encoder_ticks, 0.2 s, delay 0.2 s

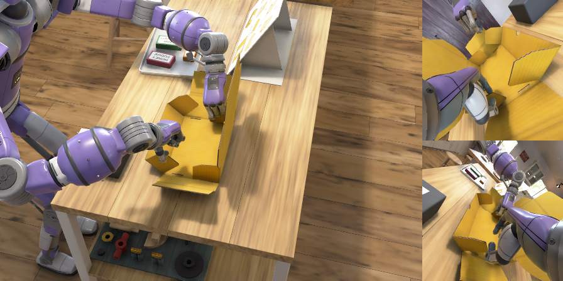R joints 87 48 -52 97 94 -63 -49, 550 -125 100, 21 11 -97, 14 98 14, 12, tips 17 27 105, 18 64 107, 6 43 74, -10 40 66. L joints 94 33 -62 72 89 -63 -62, 624 104 35, 23 2 -97, -9 100 0, 0, tips 17 -37 106, 20 -50 107, 7 -46 60, -10 -43 56. Torso joints 370. Base. Camera 862 -976 1088, -16 67 -72, 97 24 1
3037,2592,1455,3149,3112,1326,1492,12,17,27,105,18,64,107,6,43,74,-10,40,66,3116,2418,1341,2864,3060,1330,1345,0,17,-37,106,20,-50,107,7,-46,60,-10,-43,56,370,0,0,2048

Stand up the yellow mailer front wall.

3001,2583,1450,3125,3103,1352,1451,13,17,26,106,17,66,108,6,43,75,-10,40,67,3111,2408,1341,2836,3069,1327,1328,0,20,-56,94,23,-34,93,7,-45,62,-10,-43,56,370,0,0,2048
